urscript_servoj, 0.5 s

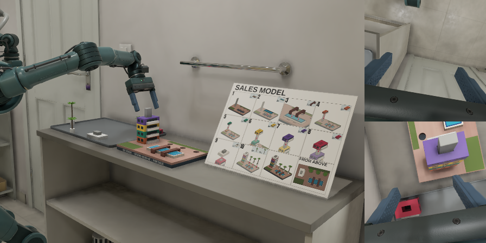R joints 116 35 -123 66 -88 96 115, 570 -388 944, -2 -45 -89, -100 4 0, 91. L joints -15 125 35 126 -54 82 -131, 324 262 985, 0 0 -100, 0 100 0, 110. Torso joints 270. Base. Camera -483 -1540 1216, 72 66 -21, 68 -74 2
servoj([2.0241, 0.6146, -2.1391, 1.1444, -1.5386, 1.6740, 2.0071]) # right
rq_move(43) # right
servoj([-0.2618, 2.1830, 0.6049, 2.1980, -0.9346, 1.4351, -2.2914]) # left
rq_move(0) # left
set_torso([0.270])
set_base([0.000, 0.000, 0.0000])

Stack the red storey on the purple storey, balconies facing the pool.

servoj([1.7514, 0.2895, -2.0671, 0.5667, -1.4811, 1.5774, 1.8067]) # right
servoj([-0.2603, 2.1827, 0.6054, 2.1992, -0.9337, 1.4355, -2.2904]) # left
set_base([0.000, 0.000, -0.0001])
